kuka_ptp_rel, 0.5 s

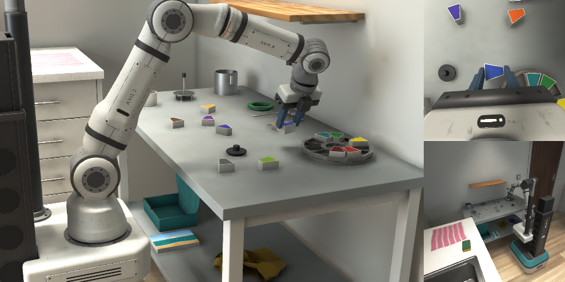R joints 10 22 88 28 76 71, 597 11 74, 0 46 -89, 100 2 1, 43. Torso joints 239. Base. Camera -192 -1280 498, 38 87 -31, 92 -40 1

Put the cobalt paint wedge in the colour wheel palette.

PTP_REL {A1 0.02, A2 -4.29, A3 4.07, A4 -0.85, A5 -17.98, A6 36.70}
GRIP(37.0)
